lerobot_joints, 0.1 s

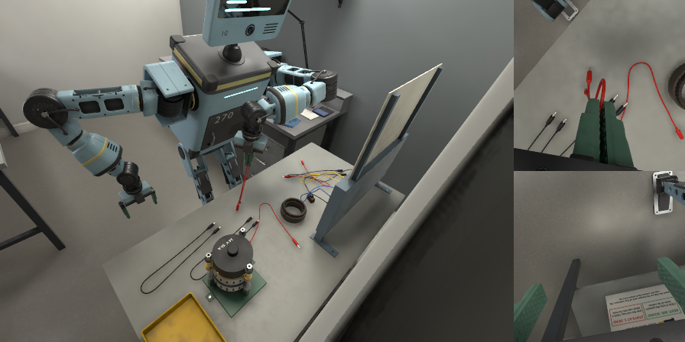R joints 85 108 -147 130 -165 32 -119, 30 -447 716, -1 2 -100, 0 100 2, 110. L joints 124 -2 -98 107 99 -78 49, 312 -91 979, 0 -1 -100, 86 51 -1, 3. Torso joints 444. Base. Camera 810 -597 1563, -50 56 -66, 69 72 9
{"right_j1.pos": 85.1, "right_j2.pos": 108.4, "right_j3.pos": -146.7, "right_j4.pos": 130.2, "right_j5.pos": -164.6, "right_j6.pos": 31.7, "right_j7.pos": -118.6, "right_grip.pos": 100, "left_j1.pos": 123.5, "left_j2.pos": -2.4, "left_j3.pos": -97.7, "left_j4.pos": 107.1, "left_j5.pos": 98.6, "left_j6.pos": -78.4, "left_j7.pos": 48.7, "left_grip.pos": 3, "t1.pos": 444.2, "forward.pos": 0.0, "left.pos": 0.0, "turn_left.pos": 0.0}

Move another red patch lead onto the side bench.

{"right_j1.pos": 84.9, "right_j2.pos": 108.6, "right_j3.pos": -146.3, "right_j4.pos": 130.4, "right_j5.pos": -164.5, "right_j6.pos": 31.7, "right_j7.pos": -118.8, "right_grip.pos": 100, "left_j1.pos": 122.2, "left_j2.pos": 4.2, "left_j3.pos": -101.1, "left_j4.pos": 114.4, "left_j5.pos": 94.9, "left_j6.pos": -76.0, "left_j7.pos": 49.4, "left_grip.pos": 0, "t1.pos": 443.1, "forward.pos": -0.1, "left.pos": 0.0, "turn_left.pos": 0.0}
